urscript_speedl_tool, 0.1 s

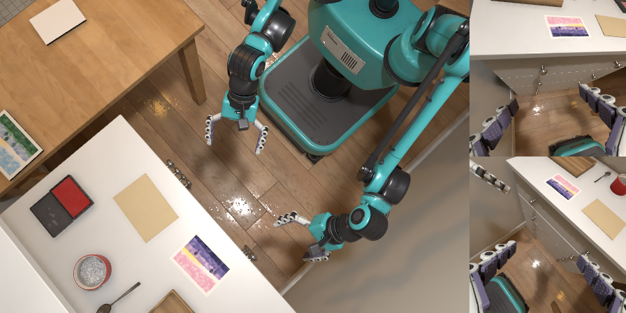R 1 1038 210, -12 81 -58, -98 0 20, 116. L 155 1108 -34, -57 80 -18, -64 -30 70, 116. Camera 1933, 0 98 18, 100 0 0

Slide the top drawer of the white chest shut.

speedl(in_tool([0.000, 0.000, 0.000, 0.00, 0.00, 0.00]), a=5) # right
rq_move(1) # right
speedl(in_tool([0.000, 0.000, 0.000, 0.00, 0.00, 0.00]), a=5) # left
rq_move(0) # left
